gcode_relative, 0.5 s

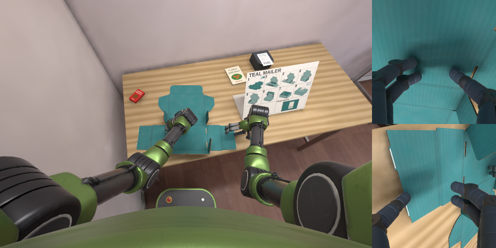R 486 -263 831, 1 59 -81, 0 81 59, 61, tips 0 -45 146, 12 33 147, -12 33 147. L 511 53 800, 16 -3 -99, -3 100 -4, 44, tips 0 32 144, 12 -34 146, -12 -26 146. Base. Head 0 64. Camera 90 -3 1747, 44 0 -90, 0 -100 0

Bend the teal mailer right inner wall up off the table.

T1 G91 G1 X-0.3 Y26.0 Z36.6 A0.0 B0.0 C0.0 S40.8
T1 M100 (thumb) 0.0 10.4 -1.6
T2 G91 G1 X-0.3 Y-0.1 Z0.2 A0.0 B0.0 C0.0 S29.1
M100 (base) -0.1 -0.2 0.0
